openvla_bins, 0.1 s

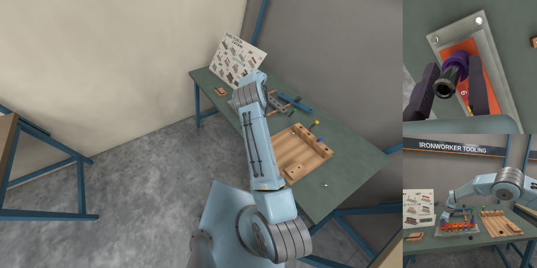R 270 -261 904, -13 15 98, 95 -26 16, 37. Camera 700, 0 -54 -84

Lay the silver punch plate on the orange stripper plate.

128 127 126 128 128 128 129
